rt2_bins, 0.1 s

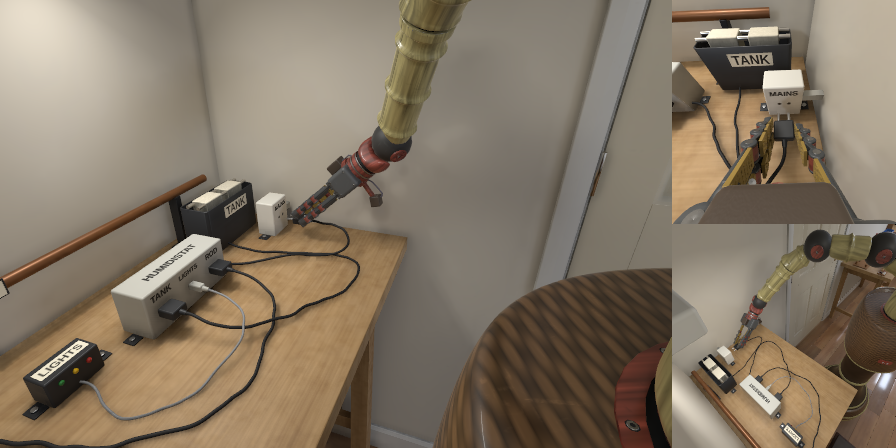R 279 -800 66, 67 -29 -69, -40 -92 1, 33. Camera 244 62 470, -4 -89 -45, -100 5 -2

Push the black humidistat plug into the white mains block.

0 129 127 128 128 128 128 255
